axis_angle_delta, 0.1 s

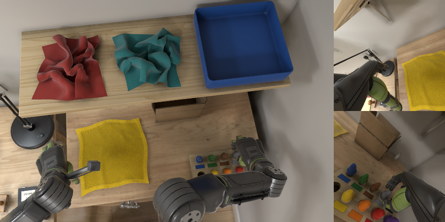R 257 -581 69, 4 -2 -100, 94 -34 4, 28, tips 14 25 124, 24 68 125, 6 68 125, -10 41 65, -22 39 59. L 482 -94 177, 0 0 -100, -100 0 0, 96, tips 15 12 123, 21 -106 124, 4 -106 125, -13 -107 122, -28 -104 102. Base. Camera 230 -273 1044, 27 -17 -95, -50 -87 1

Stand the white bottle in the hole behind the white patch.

right position: 0.0 -0.1 0.3; gripper: 2.8; thumb: 0.0 -0.1 0.0; index: 0.0 0.0 0.0; middle: 0.0 0.0 0.0; ring: 0.0 -0.1 0.1; little: 0.0 0.0 0.0
left position: 0.0 0.0 0.0
base: 0.0 0.0 0.0
